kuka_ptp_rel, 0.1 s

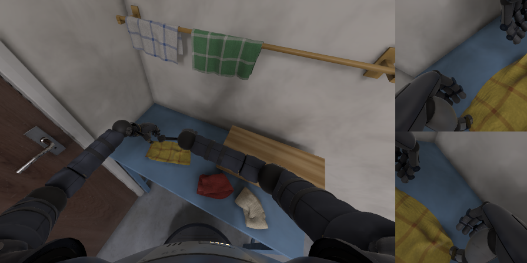R joints 41 5 -69 79 5 -74 70, 549 62 71, 2 6 -100, 100 -2 2, 30, tips 15 24 124, 21 69 125, 4 69 125, -13 69 122, -27 72 109. L joints 29 36 -38 80 51 -48 -4, 591 233 58, -1 -6 -100, -90 44 -2, 30, tips 15 -24 124, 21 -69 125, 4 -69 125, -13 -70 122, -28 -71 109. Torso joints 775. Base. Head 0 52. Camera 126 0 720, 61 0 -79, 0 -100 0

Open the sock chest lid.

R: PTP_REL {A1 -0.14, A2 1.37, A3 -0.61, A4 3.78, A5 -0.72, A6 -2.16, A7 1.43}
R: GRIP(30.0)
L: PTP_REL {A1 -0.19, A2 1.18, A3 0.55, A4 1.31, A5 1.40, A6 -0.54, A7 -0.31}
